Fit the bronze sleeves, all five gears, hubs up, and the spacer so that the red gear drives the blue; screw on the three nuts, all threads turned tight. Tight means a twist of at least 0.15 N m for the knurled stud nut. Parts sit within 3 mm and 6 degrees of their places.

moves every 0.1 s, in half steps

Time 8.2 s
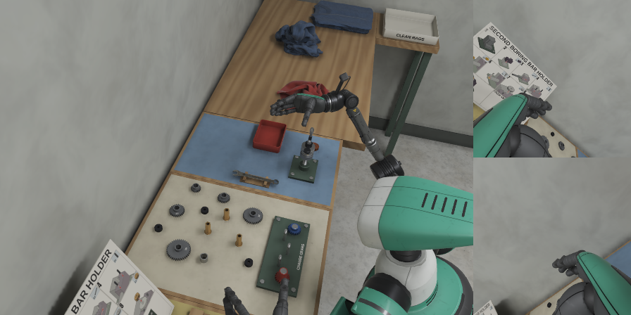C545 R551711514438513423422498562096t515488623i521606624m504606625r487607622l472604602e649774518 L519702358486516598598489516096t515512623i521394624m504394625r487393622l472396602e584766288

hold
R503492499 L503494499e510490498
R503476497e512472499 L504480495e523472493
R506458496501500503500e520450494 L507462494502500501500e532452488
R507446494e520436489 L507450494e532438486
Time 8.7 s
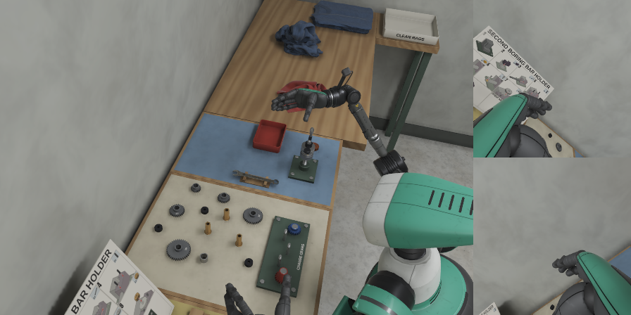C545 R552704514438512423422497562096t515488623i521606624m504606625r487607622l472604602e651769518 L520696358486515598598489516096t515512623i521394624m504394625r487393622l472396602e588760287

R506444496e516432489 L505446498e526428485
R500448500e510436491 L500448500500500500500e522430486
R497458503e509444491 L497456501e518440488
R497462503e509448491 L497460501e516444489
R499462502e509450491 L497462501e516446489
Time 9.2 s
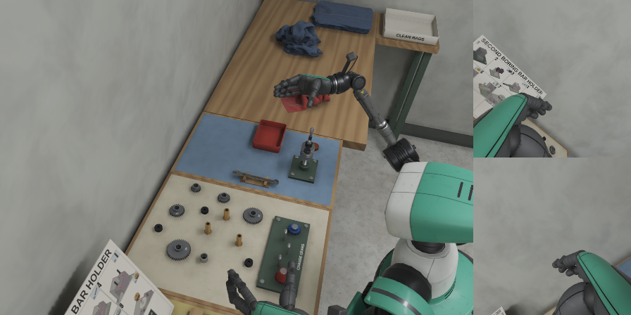C545 R552691514438512423422497562096t515488623i521606624m504606625r487607622l472604602e654752515 L520683358486515598598489515096t515512623i521394624m504394625r487393622l472396602e594742283

R500466500e507454490 L498464499e516448489
R497466501e507452490 L497462501e514444489
R497468503e509450491 L497464503498498499500e517442490
R496480505499500497500e511458490 L496478505e522448490
R496496505 L497492503e518470495
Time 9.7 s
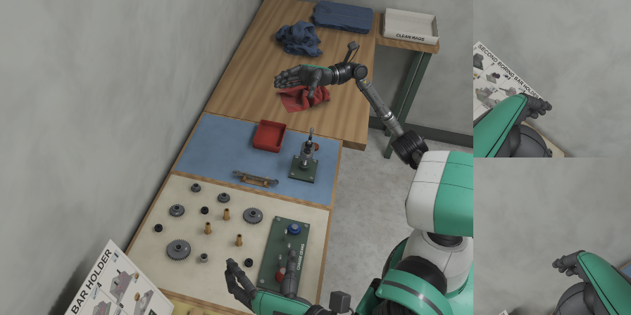C545 R551684514438512422422498562096t515488623i521606624m504606625r487607622l472604602e656739512 L519675358486515598598489516096t515512623i521394624m504394625r487393622l472396602e598728280

R497502501
L497502501
hold
hold
hold
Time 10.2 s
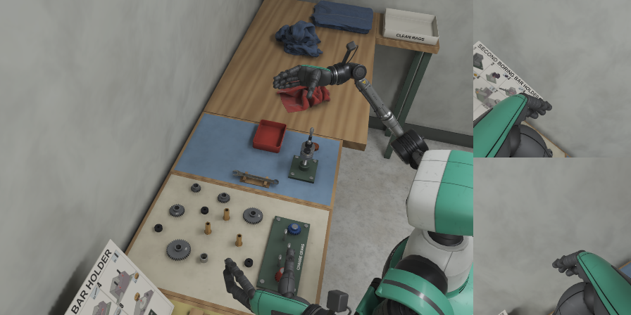C545 R551685514438512422422498562096t515488623i521606624m504606625r487607622l472604602e656739512 L519675358486516598598489516096t515512623i521394624m504394625r487393622l472396602e599726280

Li499500500m500507500r500502500
Li497500500m500533494r500520501l501508504
Li495500500m501555473r501551487l503537506
Li495500500m502550457r502562457l507561486
Lm502527461r502541448l506552460
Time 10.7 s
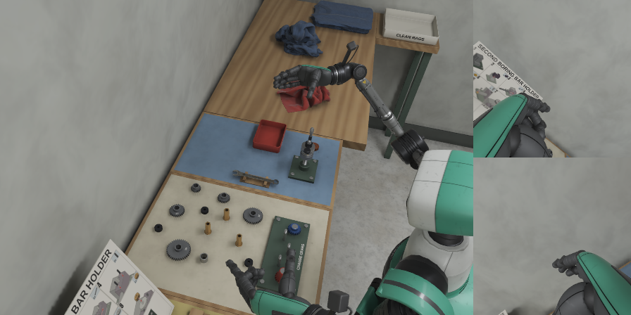C545 R551684514438512422422498562096t515488623i521606624m504606625r487607622l472604602e656739512 L519675358486516598598489516073t515512623i516395624m505453591r489456593l477449599e599726280

Ll504525456
Lm500502493
Lm500500495l501500492
Lr500500498l501500498
Lr500500498l500500498
Lr500500498l500500498
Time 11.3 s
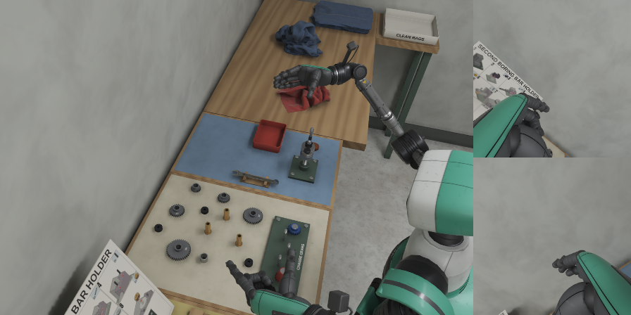C545 R551684514438512422422498562096t515488623i521606624m504606625r487607622l472604602e656739512 L519675358486515598598489516072t515512623i515395624m506456575r490460568l479461562e599726280

Lr500500498l500500498
Rm500499500
Ri498500500m500485500r500492501l500499501 Ll500500499
Ri496500500m500453485r500462496l502480507 Ll500500499
Ri495500500m501445465r502437471l505448498
Rm502460454r502448450l507438471
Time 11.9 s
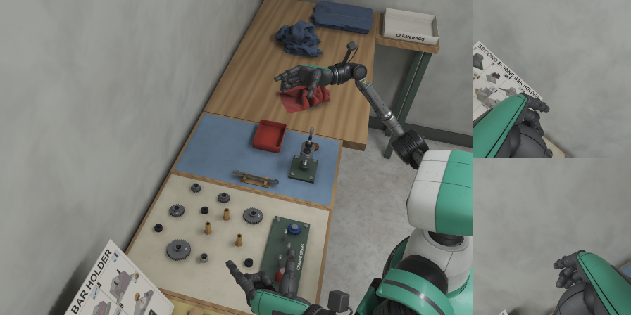C545 R551684514438512422422498562085t515488623i518605624m504571618r487579621l473591608e656739512 L519675358486515598598489516072t515512623i515395624m506456575r490460566l478461560e599726280

Ri498500500m502483465r502475452l505460452
Rr501496474
Rl500501483
Rl501500497
Rr500500499l500500498
hold
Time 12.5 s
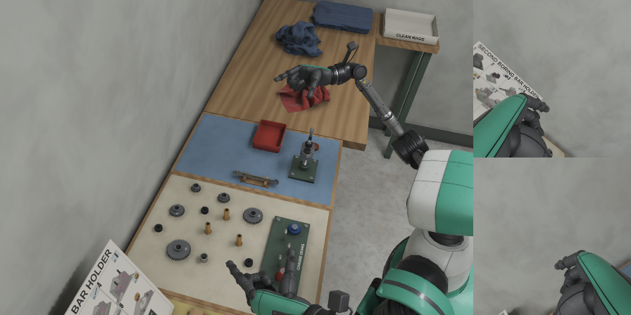C545 R551684514438512422422498562072t515488623i515606624m506543575r490540567l478539560e656739512 L519675358486515598598489516072t515512623i515395624m506456575r490460566l478461560e599726280

hold
R500494500t500504501i500497501 L502494501t500496501i500509502
R500490500t500509502i500491502 L502490501t500491502i500515502
Rt500511501i500489501 L500492500t500489501i500516501
Rt500513500i500488500 Lt500487500i500511500
Rt500510500i500489500 Lt500490500i500511500
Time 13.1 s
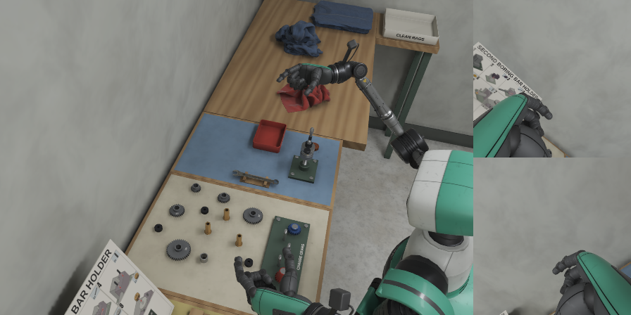C545 R551683514438512422422498562053t515500625i515593625m506543575r490540567l478539560e656738512 L519673358486515598598489516050t515500625i515412625m506456575r490460566l478461560e598726280

Rt500511500i500488500 Lt500489500i500510500
Rt500512500i500488500 Lt500488500i500504500
Rm500500499r500501498l501500499 Lt499500500i500501500
Rt500499500i500499500r500500499l501500500 Lt500492499i501511498m500500498r500499499l501499499
Rt500502500i500499500 Lt500499500i500502500m500500499r500499500l501500500
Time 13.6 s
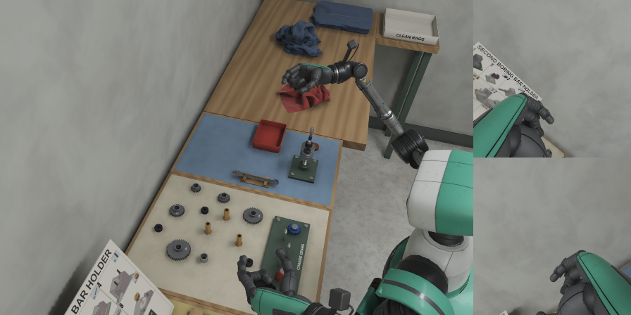C545 R551683514438512422422498562032t515514625i515578625m506543574r490540565l479539559e656738512 L519673358486515598598489516034t515489625i515423625m506456574r490460566l478461560e598726280

R501496498t500508499i500490499l500500499 Lt501496500
R501490494495498502500t501522496i502477495m500500497r500500497l500500498 Lt500499500m500500501r500500501
R500480485489496504500t500501500i500501500m500500501r500500501l500501500e505494502 Lt500498500
R501466474482494505500t499493501i499510502r500500501l500500501e506486505
R505452465473490506500e506482505
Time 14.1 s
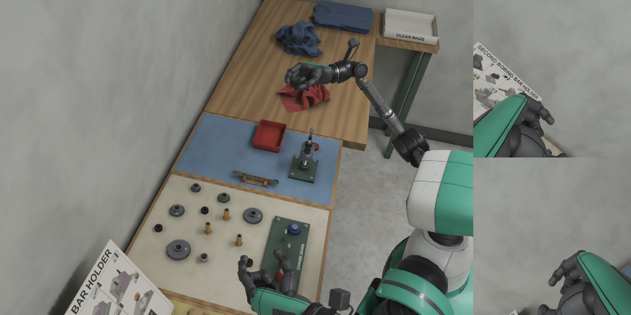C545 R551679511440505420420501560023t515520624i516573625m506543574r490540566l479539559e656737512 L519674358486516598598489516030t515484624i515422626m506456574r490460566l479461560e598726280

R508440458464486508500e506476505
R510434454456484506500t500499500e511476505
R513426451447482505500e511472505
R517422453439478504500e514470504
R519420458430474500500e514466504
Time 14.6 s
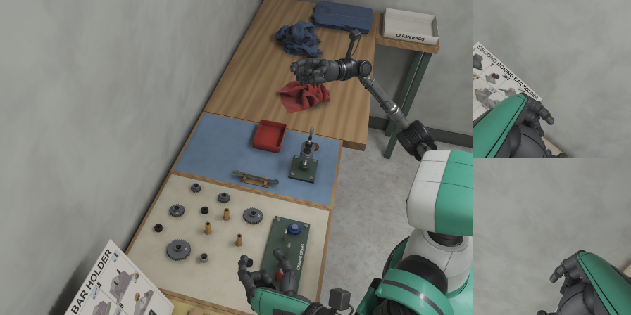C545 R554659498454465418411520542029t515516624i515577626m506543575r490540566l478539559e659730514 L519673358486515598598489516030t515484624i515422626m506456574r490460566l479461560e598726280

R519424467422472494500e518466504
R516430479415470490500e521464503
R514438493407468487500e528462501
R510450511399468481500e530464500
R503466528392468476500e531466499
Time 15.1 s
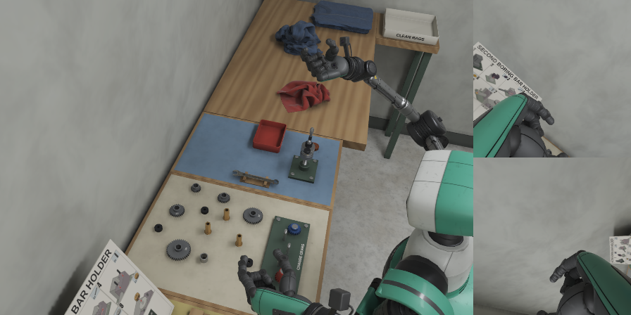C545 R558640495465419453409542495029t515516624i515577626m506543575r490540566l478539559e665720514 L519674358486515598598489516030t515484624i515422626m506456574r490460566l479461560e598726280

R497484540389468475500e532466497
R494506552382470474500
R492530562379474472500
R492554567375476471500
R496572568373480474500
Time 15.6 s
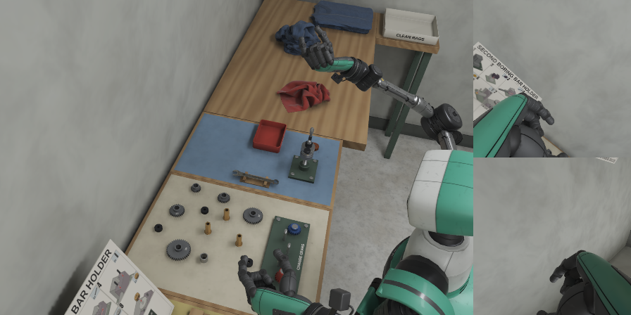C545 R556643514443430543430513430029t515516624i515577626m506543575r490540566l478539559e675712513 L519673358486515598598489516030t515484624i515422626m506456574r490460566l479461560e598726280

R501592562373486476500
R506608551375492475500e538486488
R513614541381498478500e536482488
R521616527384504481500e535492489
R525618513390508482500e528496491
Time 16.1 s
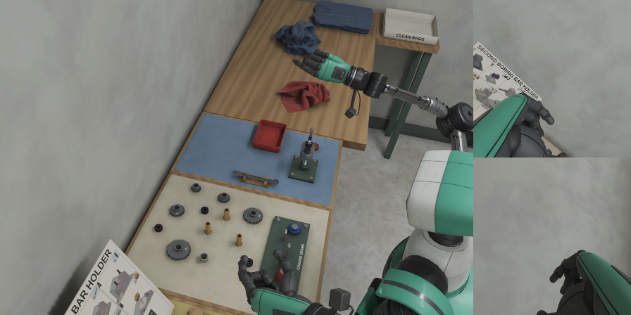C545 R558672528433509574432454444029t515516624i515577626m506543575r490540566l478539559e685709510 L519674358486515598598489516030t515484624i515422626m506456574r490460566l479461560e598726280

R528612501398510483500e526494490
R532602492407512483500e524496491
R533590484418514483500e523502493
R531578479428514485500e516502494
R528566477438514486500e515504496
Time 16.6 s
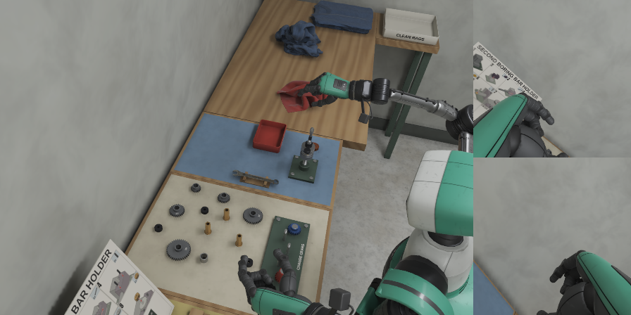C545 R567704525448576538420441507029t515516624i515577626m506543575r490540566l478539559e692710508 L519673358486515598598489516030t515484624i515422626m506456574r490460566l479461560e598726280

R525550478453512488500e511502496
R519538482465508491500e508502497
R512524488475506493500e505500498
R507512494486504496500
hold
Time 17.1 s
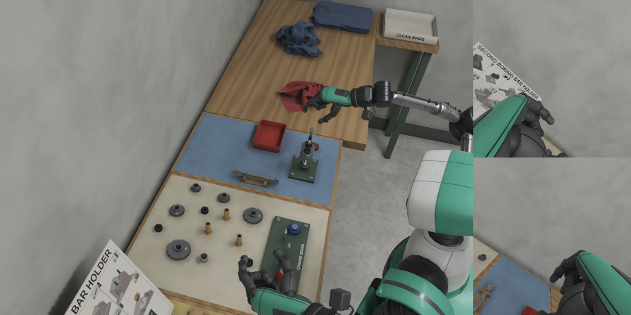C545 R572714520456588516417453530029t515516624i515577626m506543575r490540566l478539559e694710507 L519673358486515598598489516030t515484624i515422626m506456574r490460566l479461560e598726280

hold
hold
L497502501498502499500
L490508509497504503500
L475518522490506509500e469504501
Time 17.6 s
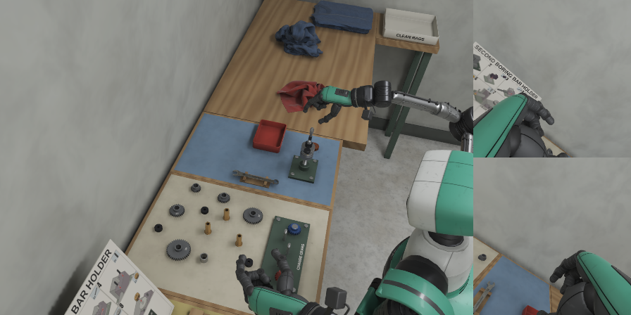C545 R572714520456588516417453530029t515516624i515577626m506543575r490540566l478539559e694710507 L518675360487517598599491514030t515484624i515422626m506456574r490460566l479461560e597726280

L461532538484510512500e448512503
R498500499 L451544555477516518500e431510509
L446554577470520524500e417510514
L448562597464524532500e404502525
L452568617457526538500e398494533
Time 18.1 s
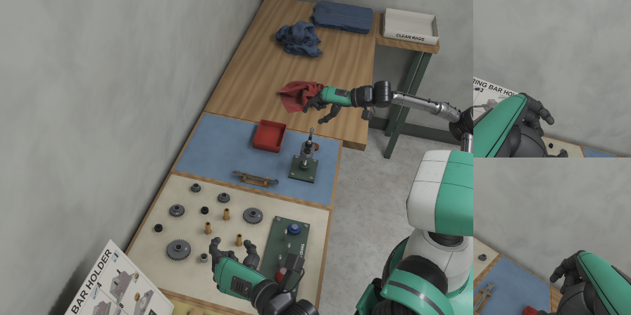C545 R572714519456588516417453530029t515516624i515577626m506543575r490540566l478539559e694710507 L505690379499542591599515495030t515484624i515422626m506456574r490460566l479461560e577728283

L464574631450528543500e396486541
L477578636448532549500e399480549
L486576634446532553500e409470556
L495574625447532555500
L502568608450530554500e432466559
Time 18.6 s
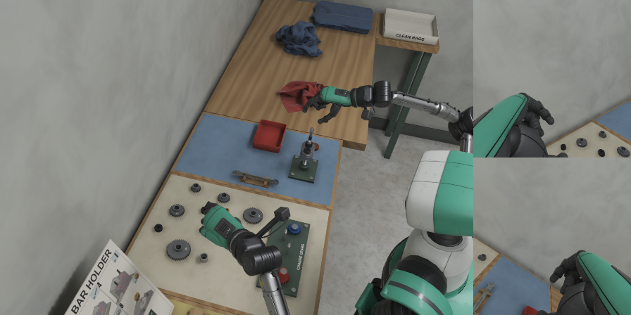C545 R572714520456588516417453530029t515516624i515577626m506543575r490540566l478539559e694710508 L500709410495576564580542457030t515484624i515422626m506456574r490460566l479461560e551721297

L506562590453528551500
L506550570461524544500
L504542550471518535500
L502524529480512524500
Re501500498 L502512514491506511500e502464505
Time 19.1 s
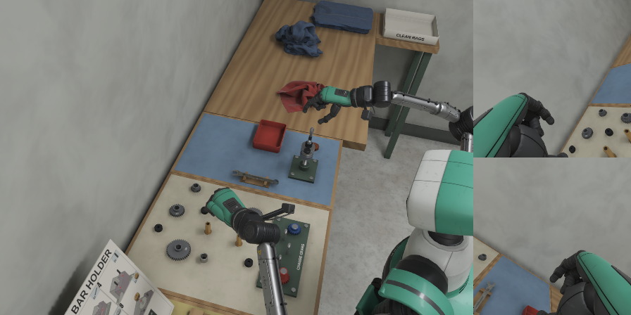C545 R572714520456588516417453530029t515516624i515577626m506543575r490540566l478539559e694710507 L500723426474589539550546427030t515484624i515422626m506456574r490460566l479461560e540717309

L501502503498502504500
hold
hold
hold
B501499503
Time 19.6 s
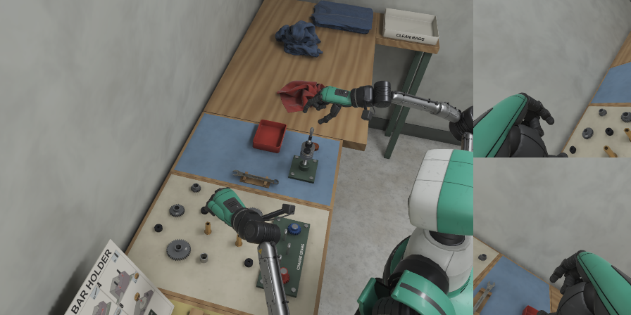C545 R572714520456588516417453530029t515516624i515577626m506543575r490540566l478539559e694710507 L500723426474588539550547427030t515484624i515422626m506456574r490460566l479461560e541713309

B505496514
B510492531
B516488546
B520485558
B522483565
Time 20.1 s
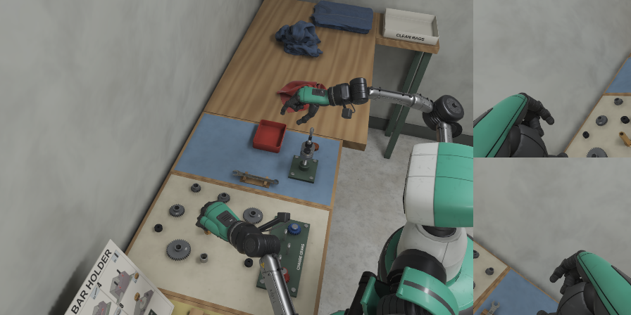C545 R550714516454588509413453517029t515516624i515577626m506543575r490540566l478539559e676710521 L493723413468588534560547436030t515484624i515422626m506456574r490460566l479461560e550713304

B523482568
B523483566
B520485560
B516488548
B511492533
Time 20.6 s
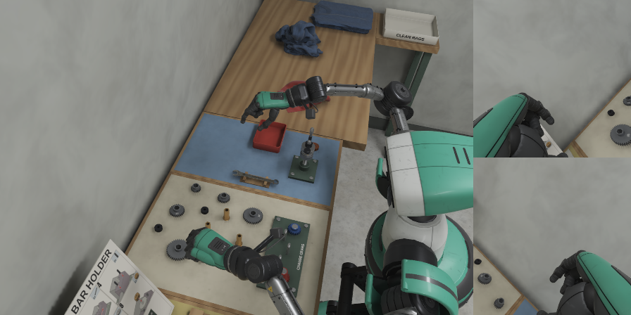C545 R520714506453588499412453498029t515516624i515577626m506543575r490540566l478539559e641710538 L487723393462588527573547450030t515484624i515422626m506456574r490460566l479461560e568713298

B506496517
hold
hold
hold
hold
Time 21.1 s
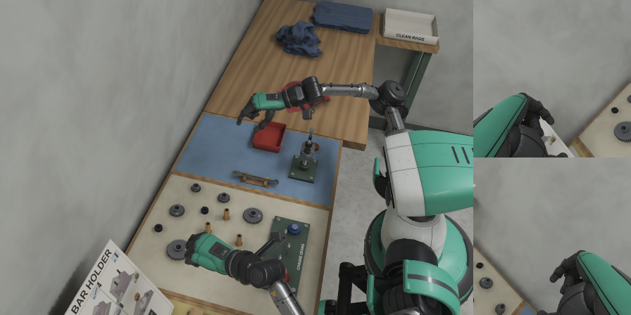C545 R518714504453588498412453496029t515516624i515577626m506543575r490540566l478539559e636710540 L487723391461588526574547451030t515484624i515422626m506456574r490460566l479461560e570713298

hold
L517524536494512495500t500496500i500504500
L534548572487522490500t500495500i500505500
L540558588484526486500t500495500i500505500
L540558588484528486500t500496500i500506500
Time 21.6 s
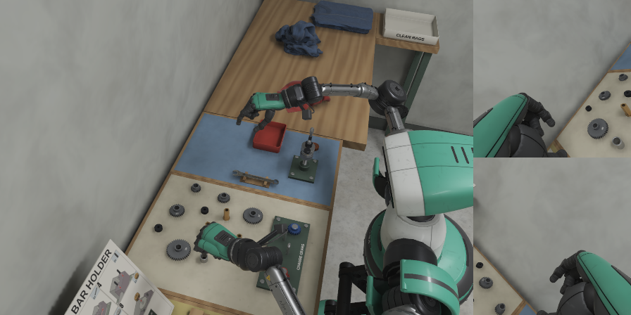C545 R518714504453588498412453496029t515516624i515577626m506543575r490540566l478539559e636710540 L493731403470592524569538439023t515480625i515427626m506456574r490460566l479461560e564710302

L541558586484528486500t500496500i500505500e452478544
L541558584483528488500t499500500i500502500e450476552
L541558586483528488500t500491498i501509498m500500499r500500499l500500499e448476562
L541558586484526486500t500498500i500501500m500500501r500501500
L541556586484526486500t500494499i500506499m500500499r500500499
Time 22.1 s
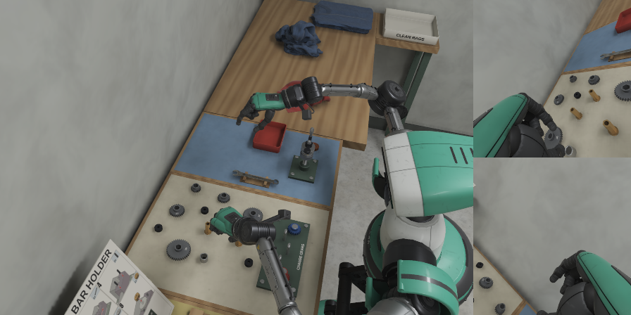C545 R518714504453588498412453496029t515516624i515577626m506543575r490540566l478539559e636710540 L506749428489599513552517416013t515473624i516434625m506457574r490460566l479461559e549705318

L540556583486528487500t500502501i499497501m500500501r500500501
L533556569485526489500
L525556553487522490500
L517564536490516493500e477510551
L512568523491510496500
